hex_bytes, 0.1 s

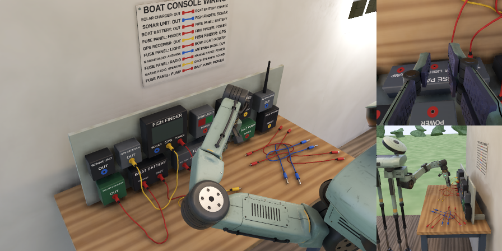R 118 675 843, -11 97 20, -89 -1 -45, 23. Base. Camera 853, 0 56 83, 100 -1 0

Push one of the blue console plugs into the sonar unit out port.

7E46A27F2824805917CF8800800800
